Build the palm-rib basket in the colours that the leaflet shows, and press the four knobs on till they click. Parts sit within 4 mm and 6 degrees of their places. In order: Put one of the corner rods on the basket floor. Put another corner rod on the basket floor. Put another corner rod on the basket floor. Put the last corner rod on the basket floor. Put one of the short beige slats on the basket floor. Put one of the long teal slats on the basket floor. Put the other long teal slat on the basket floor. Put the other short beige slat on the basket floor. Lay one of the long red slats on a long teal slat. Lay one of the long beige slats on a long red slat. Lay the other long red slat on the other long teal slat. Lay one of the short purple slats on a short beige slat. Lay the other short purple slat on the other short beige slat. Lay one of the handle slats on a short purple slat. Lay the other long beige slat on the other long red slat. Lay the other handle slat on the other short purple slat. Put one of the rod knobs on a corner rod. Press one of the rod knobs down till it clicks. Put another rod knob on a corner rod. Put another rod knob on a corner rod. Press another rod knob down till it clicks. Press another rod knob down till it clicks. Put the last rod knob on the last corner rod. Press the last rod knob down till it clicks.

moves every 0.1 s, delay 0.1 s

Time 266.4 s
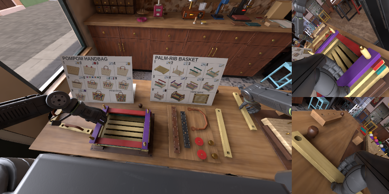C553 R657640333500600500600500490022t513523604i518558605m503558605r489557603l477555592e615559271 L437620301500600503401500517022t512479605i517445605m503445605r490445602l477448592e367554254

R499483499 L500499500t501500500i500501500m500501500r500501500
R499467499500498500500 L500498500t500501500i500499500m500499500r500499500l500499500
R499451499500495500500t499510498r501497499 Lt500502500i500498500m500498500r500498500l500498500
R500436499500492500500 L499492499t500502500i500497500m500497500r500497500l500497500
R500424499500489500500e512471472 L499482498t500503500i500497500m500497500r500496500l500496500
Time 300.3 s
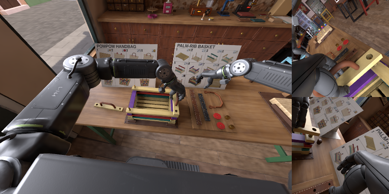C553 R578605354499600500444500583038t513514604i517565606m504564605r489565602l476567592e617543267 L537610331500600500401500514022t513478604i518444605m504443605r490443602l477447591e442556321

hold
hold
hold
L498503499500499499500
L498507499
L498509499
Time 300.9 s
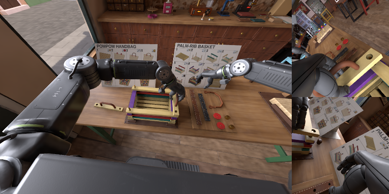C553 R578605354499600500444500583038t513514604i517565606m504564605r489565602l476567592e616543267 L536611331500600500401500513022t513478604i518444605m504443605r490443602l477447591e441557321

L499508499500499500500e503502500
L499505499t501488497r501501500
hold
hold
hold
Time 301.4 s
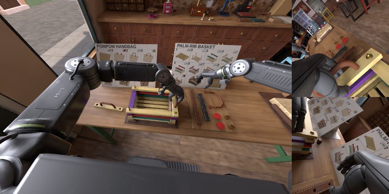C553 R578606354499600500444500583038t513514604i517565606m504564605r489565602l476567592e616543267 L536614331500600500401500513022t513478605i518443605m504443605r490443602l477447591e442558321

Lt500491497i499505499m500502499
Lt500497499i500502500m500501500r500501500
L499498499t500501500i500499500m500499500r500499500
L499495499t500501500m500499500r500498500l500498500
L499486498t500502500i500498500m500498500r500497500l500497500
R497499500 L499475499t500502500i500497500m500497500r500497500l500496500
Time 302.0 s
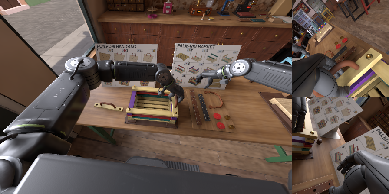C553 R578606354499600500444500583038t513514604i517565606m504564605r489565602l476567592e616543267 L536613331500600500401500513025t513480604i518442605m504442605r490442602l477446592e442557321

R491501507 L499461499t500506500i500494500m500494500r500494500l500492500
R482504517 L495452499499499500500t500506500l500489500
R468509530500500499500e475499540 L478453500500493500500m500496500r499496500e478471499
R455513541e464501551 L457462502500486500500e456471495
R442517545e455503557 L436480503500478500500e437475488
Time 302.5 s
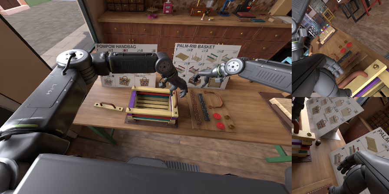C553 R574607359499600500444500583038t513514604i517565606m504564605r489565602l476567592e613543273 L535599331500600500401500510037t513485604i518436605m504436605r490436602l476435592e439550321

R432518544e449507556 L423496503499473500500e427484481
R424520532e447505550 L417507503499469500500e424492474
R420520520e447503543 L416512502499467500500e426499468
R422521506e450499535 L416514502499464500500e428503462
R428522497e456502528 L415515502499463500500e433507456
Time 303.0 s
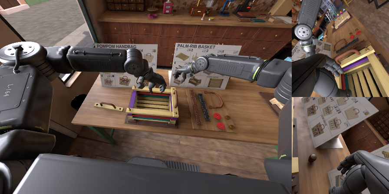C553 R548615374500600499444501583038t513514604i517565606m504564605r489565602l476567592e595544294 L507596333501600500403501474038t513486604i518436605m504435605r489435602l477433592e411543313

R445524494e467508519 L415515502500462501500
R463523494e477513513 L416515503500462501500
R481516496e488513507 L417516503500462501500
L417517503499462501500
L417520503499464501500
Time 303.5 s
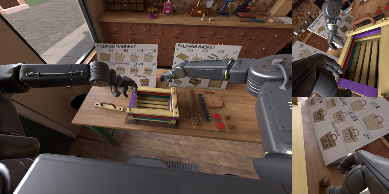C553 R527624374501600499444501583038t513514604i517565606m504564605r489565602l476567592e582547302 L469603335501600501434501425038t513486604i518436605m504435605r489435602l477433592e382548289

L419524503499466501500
L427532502500470501500
R501500499 L438538501500474501500
L457538500500481501500
L474533500500487501500
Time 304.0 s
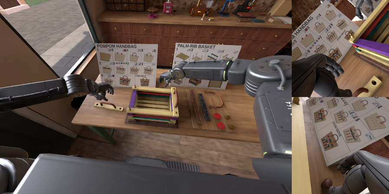C553 R527624374500600500444500583038t513514604i517565606m504564605r489565602l476567592e582547303 L442612337501600500469501405038t513486604i518436605m504435605r489435602l477433592e373553273

L488522499500493501500
hold
hold
hold
L501500499
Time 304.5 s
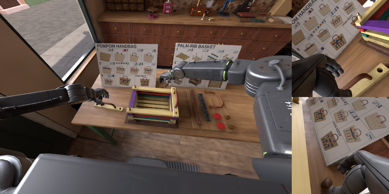C553 R527624374500600500444500583038t513514604i517565606m504564605r489565602l476567592e582547302 L435621337501600500480500402038t513486604i518436605m504435605r489435602l477433592e372555270

hold
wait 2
R502499498 L502499499
L503499499
hold
R501500499
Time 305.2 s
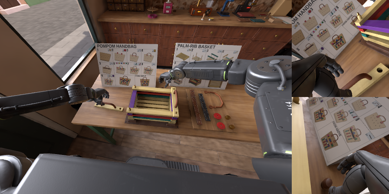C553 R527624374500600500444500583038t513514604i517565606m504564605r489565602l476567592e582547302 L435621337500600500480500402038t513486604i518436605m504435605r489435602l477433592e372555271

R501500499
hold
hold
R500506500t500503500i500498499r500498500l500498500 L500507499t500497500i500502500m500501500r500502500l500502500
R500513501t500508499i500495499m500498500 L500515499t500492499i500504499m500502499
R500520501t500502500i500499500m499500500 L500525499t500497500i500501500m500501500e504503510
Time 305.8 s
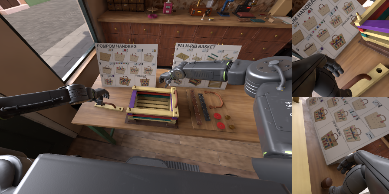C553 R527625374500600500444500583036t513515604i517564605m504564605r489565602l476566592e582547302 L435622337500600500480500402036t513485604i518437605m504436605r489436602l477434592e372555271

R500523500t500505500i500497500m500498500 L501529500t499500500m500501500
R500523499t500497500i500501500m500499500 L501531499
R501522499t500498500 L501531499t500502500
R501517499 L500527498
R501512499 L501521498
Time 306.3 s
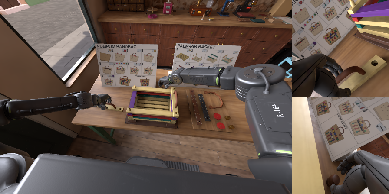C553 R527636374500600500444501583033t513517604i517562605m503562605r489564602l476565592e580555304 L435636337501600500480500402034t513484604i518437605m504437605r489437602l476435592e374558276

L501514499
L501509499
hold
hold
hold
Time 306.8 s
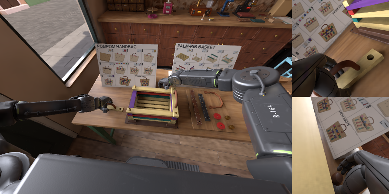C553 R527637374500600500444500583033t513516604i517563605m503562605r489564602l476565592e579556304 L435640337500600500480500402034t513484604i518437605m504437605r489437602l476435592e375560277

hold
Rt500504500i500495500m500495500r500494500l501495500 Lt500495500i500506500m500506500r500505500l500506500
Rt500510500i500490500m500490500 Lt500490500i500510500m500510500
Rt500503500i500499500m500499500l500495500 Lt500496500i500502500m500501500r500506500l500506500
Ri500500501m500499500l500499500 Lt500501500i500502500m500501500r500502500l501502500
Rt500501500i500499500m500499500r500494500l500494500 Lt500498499i500502499m500501499r500506500l500506500
Rt500507499i500495499m500496499r500495500l500495500 Lt501493498i500506499m500504499r500506500
